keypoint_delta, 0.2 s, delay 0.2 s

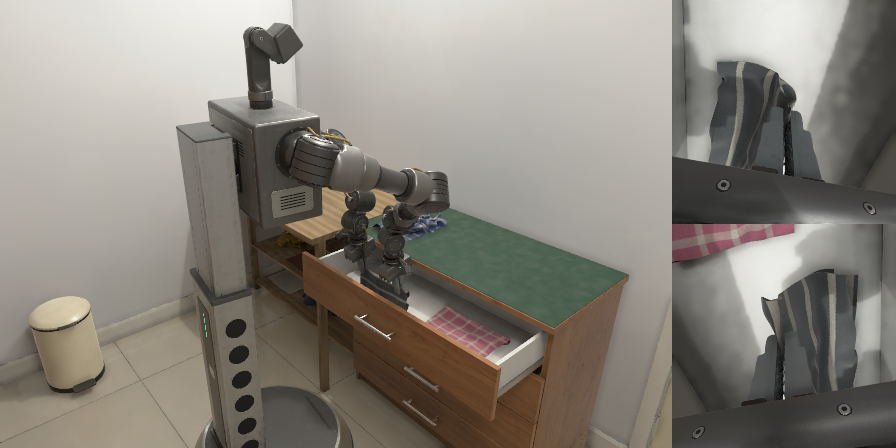R 198 953 1550, 17 98 13, -76 21 -61, 4. L 87 952 1691, 16 98 13, 76 -21 61, 4. Base. Camera 1670, -1 41 91, 100 2 0

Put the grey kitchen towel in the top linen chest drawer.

R516542511516491515523493521 L516542512516491514524494521
